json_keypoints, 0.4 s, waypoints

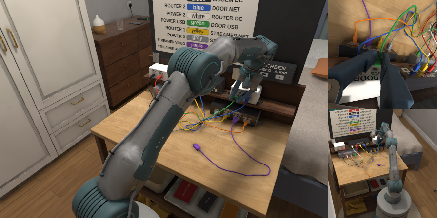R 696 -193 137, 11 30 -95, 13 94 31, 15. Base. Camera -169 -275 645, 74 37 -56, 41 -91 -5
{"arm": {"points": [683.0, -229.3, 250.5, 693.4, -209.7, 131.3, 698.1, -176.8, 142.3]}, "base": [0.0, 0.0, 0.000]}

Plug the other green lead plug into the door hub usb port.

{"arm": {"points": [691.7, -230.2, 250.8, 702.7, -209.0, 132.4, 706.9, -181.4, 141.3]}, "base": [-0.6, 0.1, 0.000]}
